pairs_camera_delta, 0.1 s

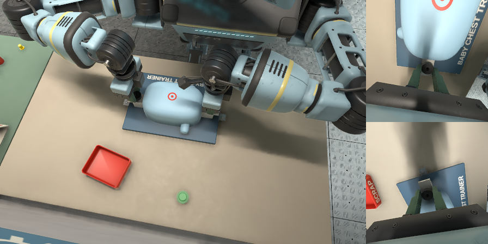R -153 -88 760, 2 39 92, 25 -89 37, 28. L 88 -49 740, 2 38 92, 25 -90 36, 28. Base. Camera 741, -2 -38 -92

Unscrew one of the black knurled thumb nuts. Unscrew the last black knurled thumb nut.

R: position x=+1 y=+3 z=-1 rotation rx=-0.5 ry=-11.3 rz=-26.2 grip=-9 | L: position x=+0 y=-3 z=+1 rotation rx=-1.0 ry=-10.7 rz=-25.9 grip=-9 | base forward=+0 left=+0 turn_left=+0.0
